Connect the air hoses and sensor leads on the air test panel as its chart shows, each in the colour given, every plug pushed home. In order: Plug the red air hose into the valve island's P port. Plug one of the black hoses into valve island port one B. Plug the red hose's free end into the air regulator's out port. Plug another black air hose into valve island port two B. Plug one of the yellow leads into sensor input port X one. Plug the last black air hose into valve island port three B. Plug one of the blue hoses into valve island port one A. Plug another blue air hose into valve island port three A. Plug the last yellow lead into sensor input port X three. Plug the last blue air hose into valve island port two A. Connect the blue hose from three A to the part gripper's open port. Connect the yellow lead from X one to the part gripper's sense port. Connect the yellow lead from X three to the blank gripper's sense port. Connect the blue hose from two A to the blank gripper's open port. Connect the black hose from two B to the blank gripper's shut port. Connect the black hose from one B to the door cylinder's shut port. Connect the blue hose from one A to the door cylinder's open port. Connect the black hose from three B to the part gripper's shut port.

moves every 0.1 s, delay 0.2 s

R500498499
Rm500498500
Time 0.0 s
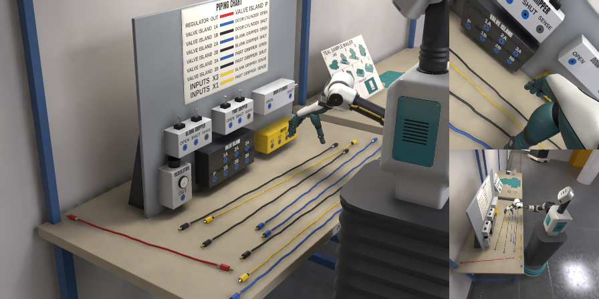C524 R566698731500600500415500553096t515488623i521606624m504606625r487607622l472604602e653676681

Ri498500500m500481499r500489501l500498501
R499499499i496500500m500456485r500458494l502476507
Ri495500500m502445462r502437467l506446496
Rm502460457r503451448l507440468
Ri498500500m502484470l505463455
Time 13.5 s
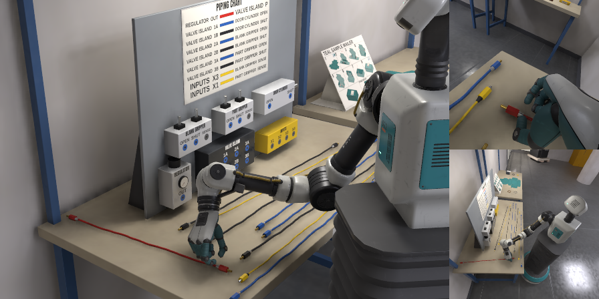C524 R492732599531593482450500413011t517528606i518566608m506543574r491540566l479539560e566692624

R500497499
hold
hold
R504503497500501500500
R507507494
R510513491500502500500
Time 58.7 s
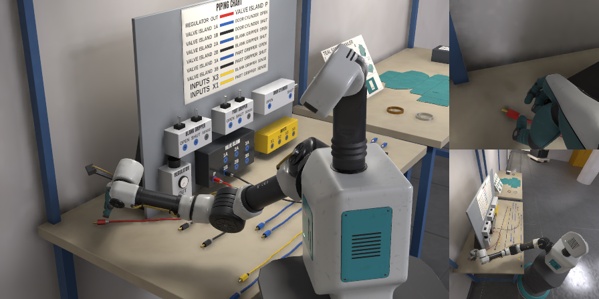C524 R407730658464593496489500599012t517528606i518566607m507543574r490540566l479540559e501695602

R498508499
R496515500
R495519500501501500500
R495519499
R496515499
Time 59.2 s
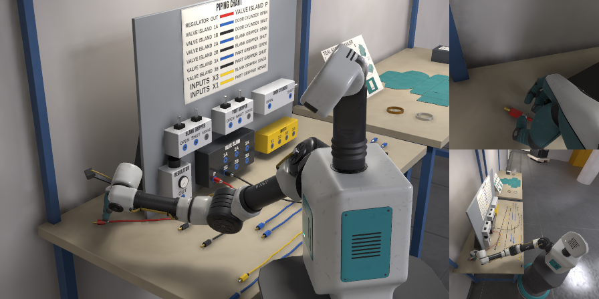C524 R406734658464593496489500599012t517528606i518566607m507543574r490540566l479540559e500695600

R498510499
R500506499
R501502499
Rt500499501
hold
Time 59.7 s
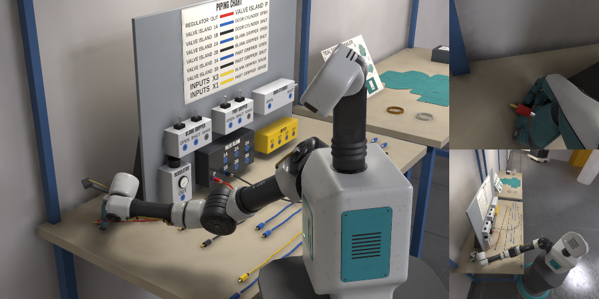C524 R404740658464593497490500599011t518528606i518566607m507543574r490540566l479540559e496694597

Rt500504501i500496501
hold
Ri500495500
Rt500502500i501495500
Ri501495500
Rt499499500i500499500
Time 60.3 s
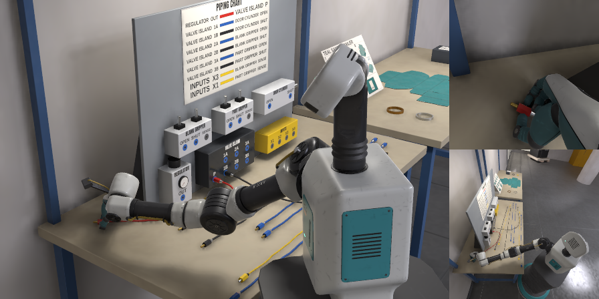C524 R403740658464593497490500599006t518532606i518562608m507543574r490540566l479540559e495694597

Rt500507496i501492495m500500499r500500498l500500499
Rt501517490i503484489m500500497r500500497l500500497
Rt503524486i505479485r500500497
Rt503522487i504481487m500500497r500500497l501500498
Rt503523487i504479488m500500497r500500497l501501498
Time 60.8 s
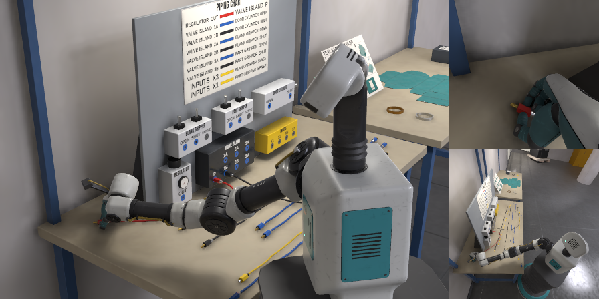C524 R403740658464593497490500599002t518533605i519558606m507543572r490540564l479540558e495694597

R502500499m500500497r500500497l501501498
Ri505479486m500500497r500500497l500500498
Rt503523485m500500497r500500497l500500498
R502498499
R502492499m500500497r500501498l500501498e499490500
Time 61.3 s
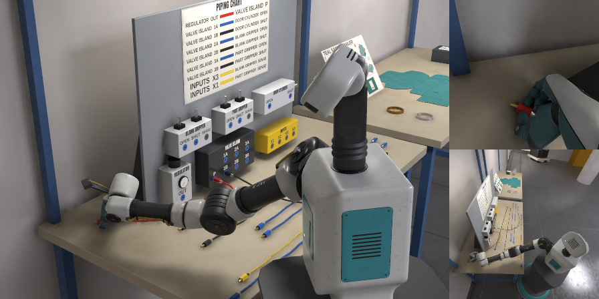C524 R403740658464593497490499599001t518535605i519557607m507543568r490540560l479540554e495694597

R502482499e498479499
R502471499t502519488i504482488m500501498r500501498l500501498e498470499
R502466499t501515491i503485491m500501498r500501498e498468499
R502470499t501511494i502489494m500501498l500501498e498470499
R502475499t501510494i502490495m500501498r499501499l500501499e497471499
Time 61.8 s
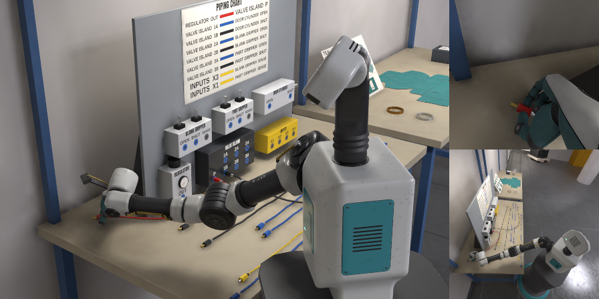C524 R403735658464593497490500599001t518535605i519558607m507544564r490541557l478541551e496688596

R502477499m500501500r499502500e497471498
R501476499e497470498
R501476498e497471498
R502478498e497471498
R502480498e496470498
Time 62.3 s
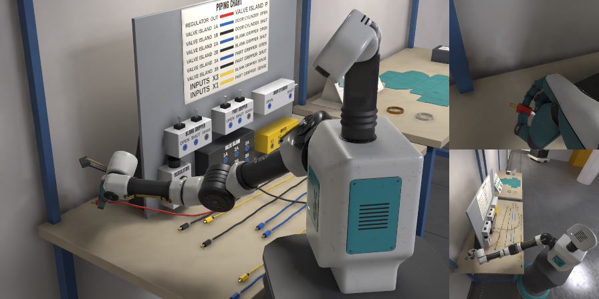C524 R404722659464593497490500599002t518534606i520558607m507546562r490543556l478543550e495675596

R502487499e495474497
Rl500499501
hold
hold
hold
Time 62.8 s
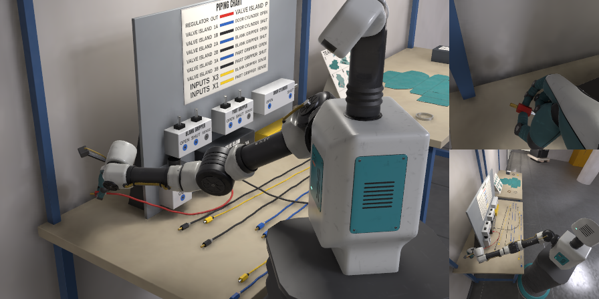C524 R404716658464593497490500599002t518534606i520558607m507546562r490543556l478542550e494664594

hold
hold
R503497495
R505497491
R508498484
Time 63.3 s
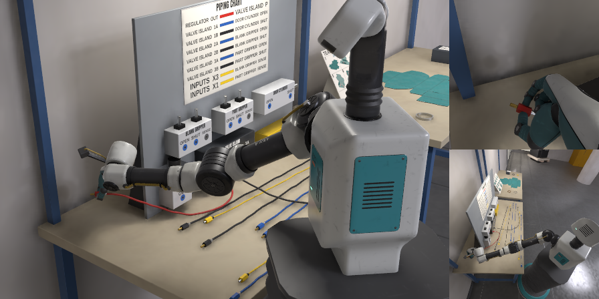C524 R404716658464593497490500599002t518534606i520558607m507546562r490543556l478542551e494664595

R512498479
R518498473
R523498470t502512493i501489494
R529499468t503515492i502487493
R533499469t503517490i502484491
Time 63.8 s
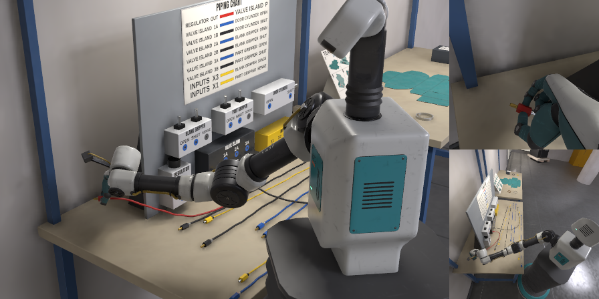C524 R409716650464593497490499599002t518534606i520558607m507546562r490543556l478542551e502673595

R538499472t503519488i504483490
R542498475t503522486i505481488
R546498480499502499500t503524484i505479486
R547498486500504499500
R547499496500508499500t503525483i505478485
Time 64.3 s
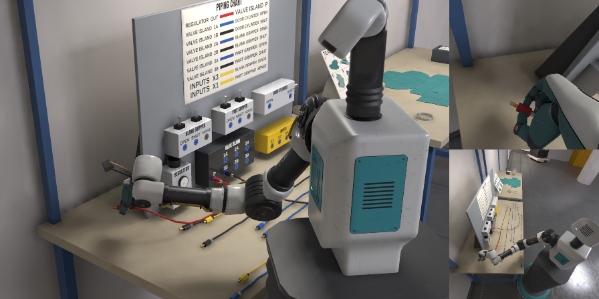C524 R426716637464593497490499600002t519535606i519557607m507546562r490543556l478542551e522684597

R548500506501511498500
R548501516501515498500
R548501523502519497500
R548501528502521497500
R548501530503521497500
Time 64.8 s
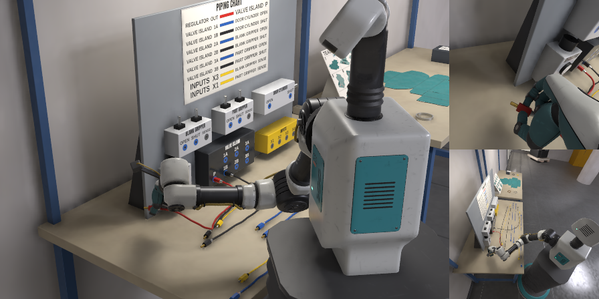C524 R448717638466594504507498600001t519535606i518557607m507546562r490543556l478542551e542684607

R548502530503521497500
R547503529503521497500t502522485i505478485
R543506527502521498500
R536510525502519498500t502523484i506477483
R525513523502516498500t501520488i505479487r500500499
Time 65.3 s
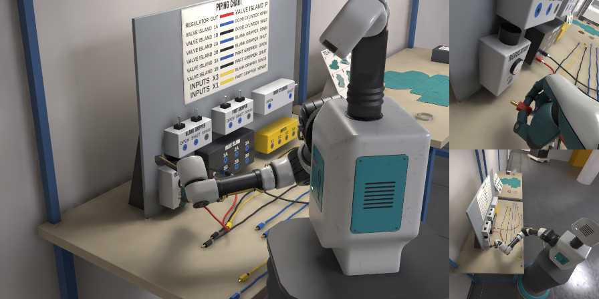C524 R471719653474595519541493591001t520536605i518558608m507546562r490543556l478542551e554672621

R512514520501513498500t501516491i504483490m500500499r500501498l500501499
R498514518501509498500t500512494i503487493
R489511516501505499500t500510495i503488494r500500499
R484508513i503488493l501500501
R485504511t500514492i502485491m500500501r500499501
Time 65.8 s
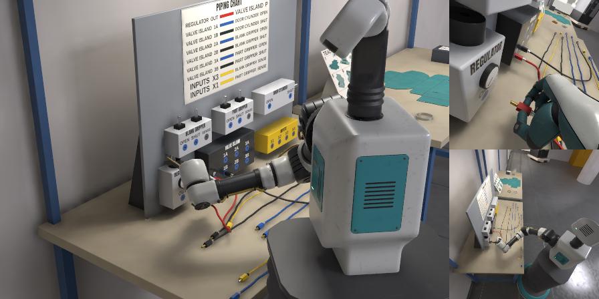C524 R479726664481595526560490579001t520535606i518558608m507546561r490544555l477543550e553671622

R488502507t501517490i498483488
R492500505t502519489i498481487
R496499502t503521486i503479485
Rt502519489i504482488
R500498499500500500500t501516491i503484490
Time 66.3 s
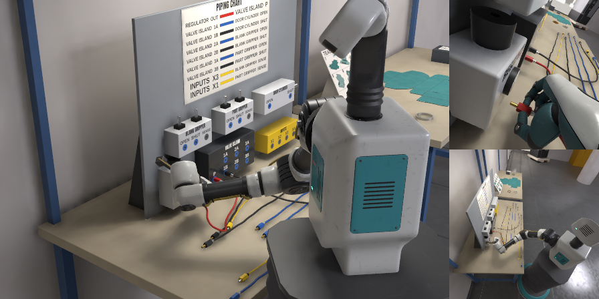C524 R473728669482595526561490579001t519535606i519557608m507546562r490543556l478542551e545677616

Rt501512494i503488493
hold
Rt501512494
Ri502488494
hold
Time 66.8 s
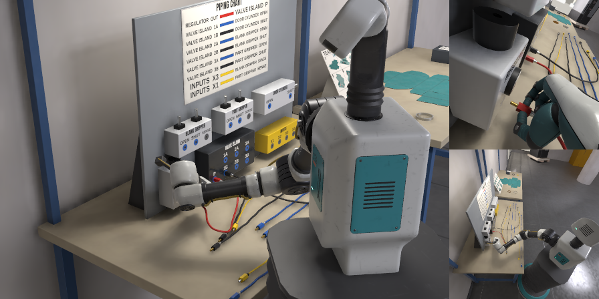C524 R473728669482595526561490579002t520535606i518557608m507546562r490543556l478542551e545677616

hold
hold
hold
R497498501500496500500
R494499503501493500500
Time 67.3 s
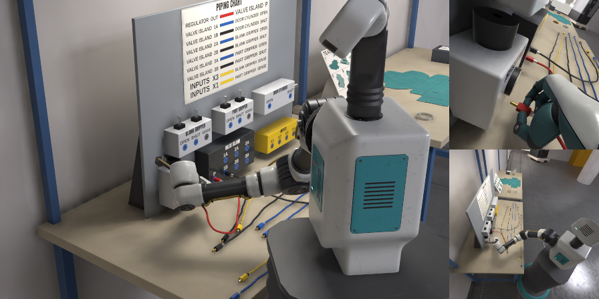C524 R473728669482595526561490579002t520535606i518557608m507546562r490543556l478542551e545677616

R493499505501494500500
R493499505
R493498504500499500500
R494498503
R496498502
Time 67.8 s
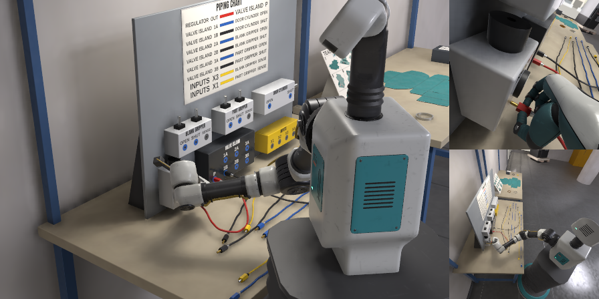C524 R470728671480595526555489583002t520535606i518557608m507546562r490543556l478542551e544677616

Rt500514493i503485491l500499500
Rt501517491i504483489
Rt502519489i504481487
Rt503521487i505479485
R497497500500501500500t503524484i506477482
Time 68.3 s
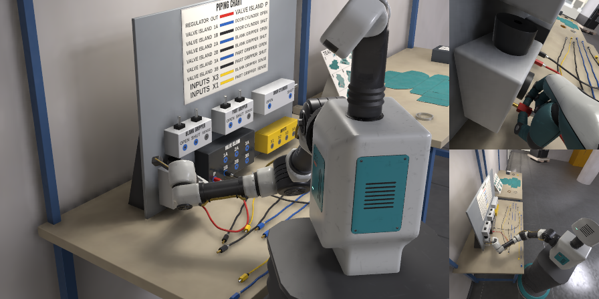C524 R469729672480595525555489583001t518535606i518557608m507546562r490543556l478542551e542677615

R494497500500504500500
R492497500500505500500
R490497500500504501500
R490497500500503500500
R489497502
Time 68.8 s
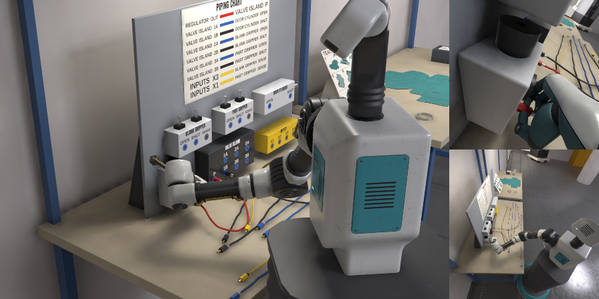C524 R468729672482595526559489580001t518536605i518557608m507546562r490543556l478542551e539678614

R488497502501501500500
R488497502501501501500
R488496501
R489496500
R490496498500500500500
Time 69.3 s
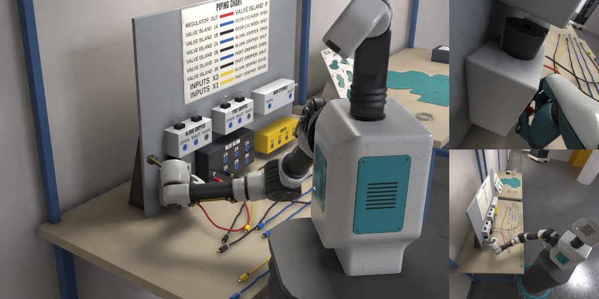C524 R467729673483595527562489577000t517536605i518558608m507546562r490543556l478542551e535679611

hold
hold
hold
R494496498
R497496497
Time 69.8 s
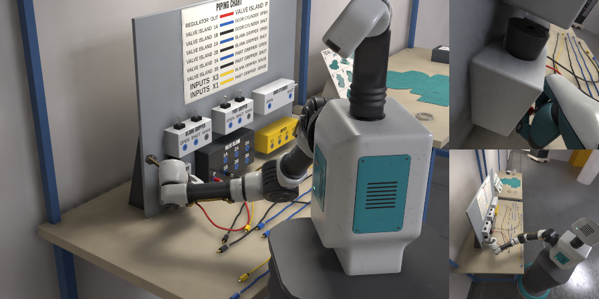C524 R467729673483595527563489577000t517538605i518559608m507546562r490543556l478542551e533679611

R500496496
R502497496
hold
R501497496
hold
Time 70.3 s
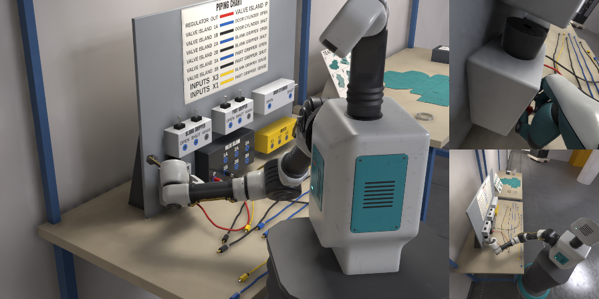C524 R467729673483595527563489577000t518537605i518559608m507546562r490543556l478542551e535679612

hold
R501498498
hold
hold
hold
R501498499
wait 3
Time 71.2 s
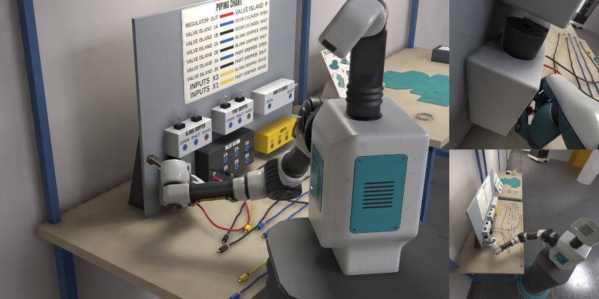C524 R467729673483595527562489577000t519537605i518559608m507546562r490543556l478542551e536679612

R501498499
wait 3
Rt502523484
Rt501514492i503485491
Rt500501499i500498499
Rt501498500i500501500
Rt500496500i499503499
Rt500493501i499507499m500499502r500499502l500499501
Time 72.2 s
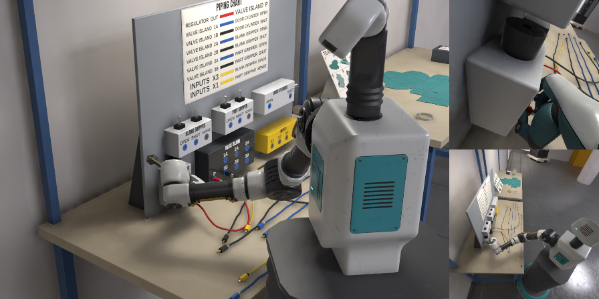C524 R467729673483595527563489577001t518536605i519559609m507546562r490543556l478542551e536679612

Rt499492502i499507499m500499506r500498504l500499503
Rt499496501i499504500l501498506
Ri500501500m499500506r500499506l501500504
R501496498i500499500m499500506l501500502
R502493495m500499505r500500504l501500502
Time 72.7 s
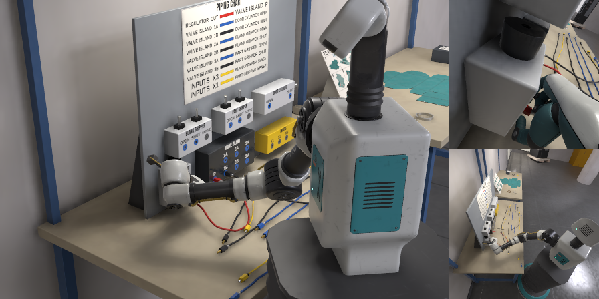C524 R467729673483595527563489577014t518527607i517567608m507544567r490541559l478540554e536679612

R505488493m500500502r500500502l500500502
R509484491m500500502r500500502
R514480489m500500501r500500502l500500502
R520477484l501499502
R525477480
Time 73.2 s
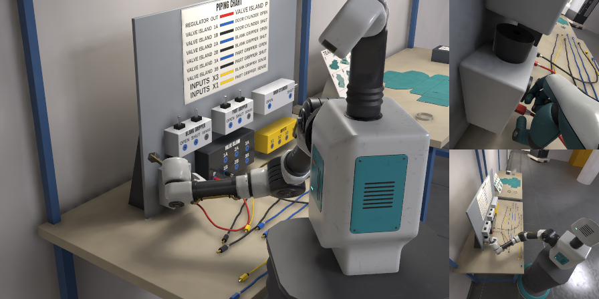C524 R469725671483595527563489577012t518527607i517566608m506544573r490541565l478540558e539677614

R527479479500500500500
R524485481
R518489485
R511494489
R505496494
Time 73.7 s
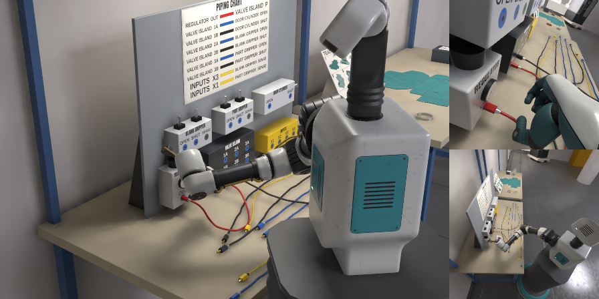C524 R480716663482594528563489577012t518528607i517566608m506544574r490541566l479539560e553665627

hold
hold
hold
hold
hold
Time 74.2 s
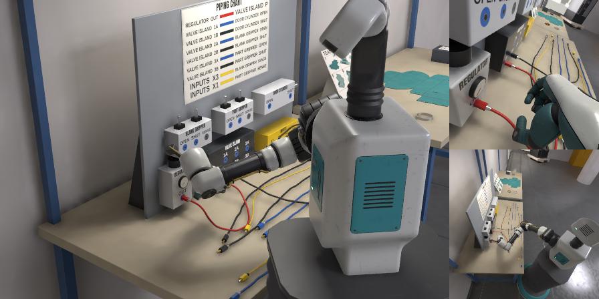C524 R483715660482595527563489577012t518528607i517566608m506544574r490541566l479539560e555659630

R499499499
hold
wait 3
B499499499
B498497498
B496493496
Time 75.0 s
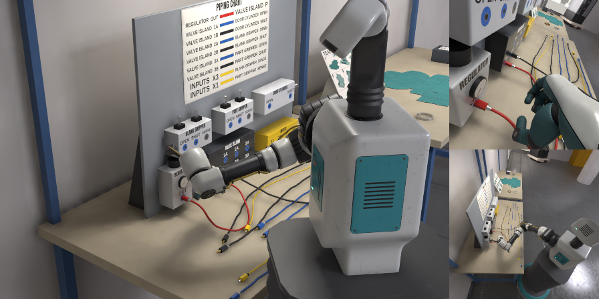C524 R483715660482595527563489577012t518528607i517566608m506544574r490541566l479539560e555660630

B495490495
B493487493
B491485491
B489482489
B488480488
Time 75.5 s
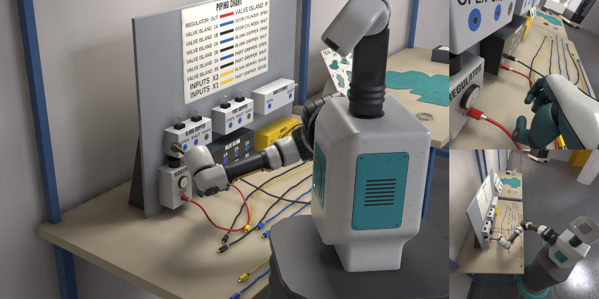C524 R486715665483595528564489576012t518528607i517566608m506544574r490541566l479539560e558660634

B487477487
B485475485
B484472484
B483470483
B481468481
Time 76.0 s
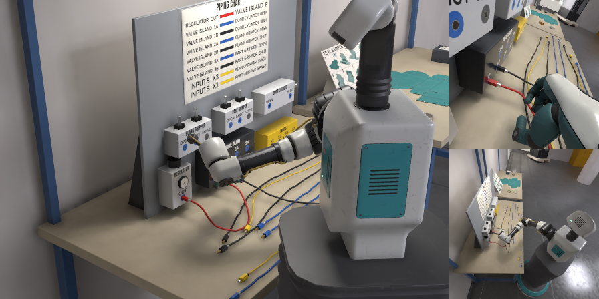C524 R499715679484595528567489573012t518528607i517566608m506544574r490541566l479539560e569660645

B480468480
B479465479
B479464479
B478463478
B477462478
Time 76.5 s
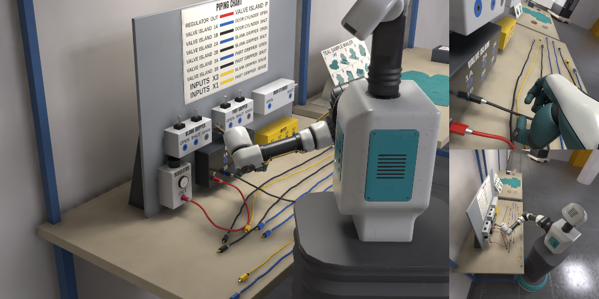C524 R518715700486595529572489569012t518528607i517566608m506544574r490541566l479539560e586660661

B477461477
B476460477
B476460476
B476461477
B477461477
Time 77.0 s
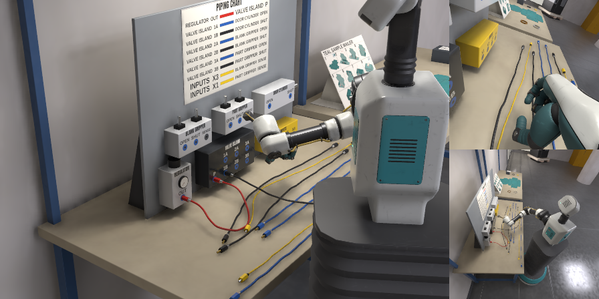C524 R544715723488595530577489563012t518528607i517566608m506544574r490541566l479539560e608660679

B477461477
B477462477
B477462478
B478463479
B479465479
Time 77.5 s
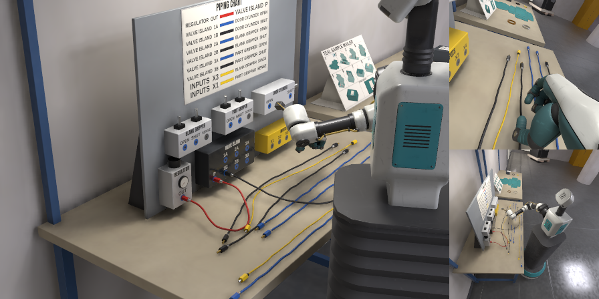C524 R572715745491595531582489556012t518528607i517566608m506544574r490541566l479539560e632660695

B480467480
R499498498 B481468481
B482469482
B484472483
B485474485
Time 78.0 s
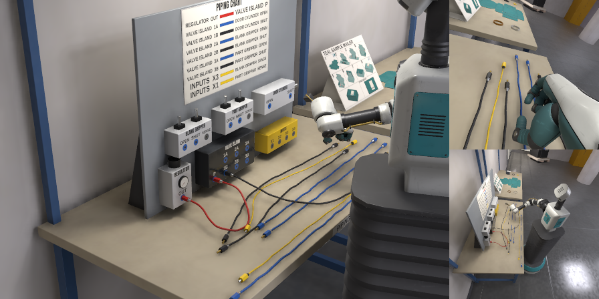C524 R598715762493595532586489550012t518528607i517566608m506544574r490541566l479539560e654660708

B486476486
B487478487
B489481488
B490483490
B492486492
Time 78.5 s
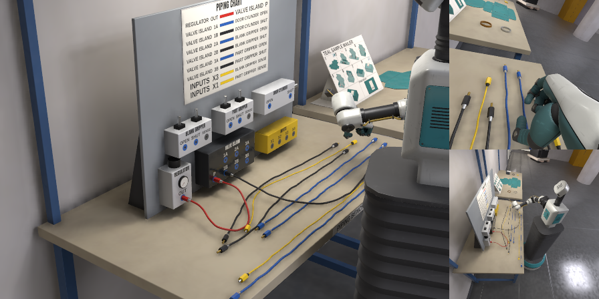C524 R618715773495595532589489545012t518528607i517566608m506544574r490541566l479539560e671660716

B494489494
B496492496
B497495497
hold
hold
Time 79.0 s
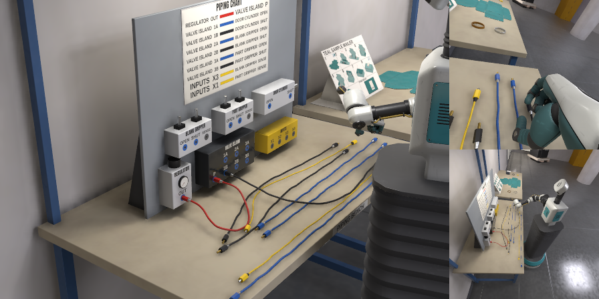C524 R629715779496595532590489543012t518528607i517566608m506544574r490541566l479539560e680660720

hold
hold
hold
R499499500500498499500
R497500501499496497500
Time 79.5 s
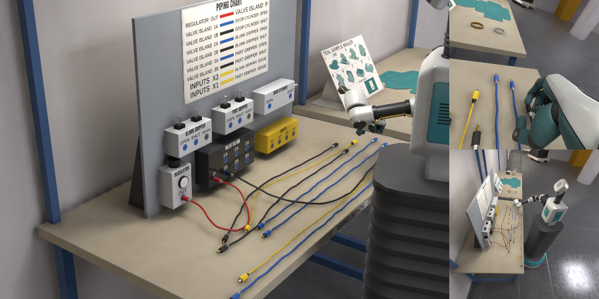C524 R629715779496595532590489542012t518528607i517566608m506544574r490541566l479539560e681660720

R495500502499493495500
R494501503499491493500
R493502505498487491500
R491503506498485489500
R490504507498483488500
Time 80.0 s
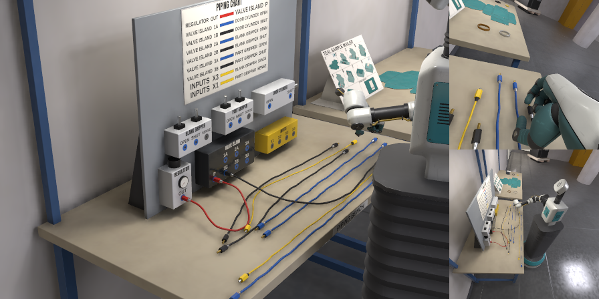C524 R628716780499595531586485550012t518528607i517566608m506544574r490541566l479539560e679665718

R489504507498483488500
R489504507497482487500
R489503507497482487500
R490504507498482487500
R490503508498482488500
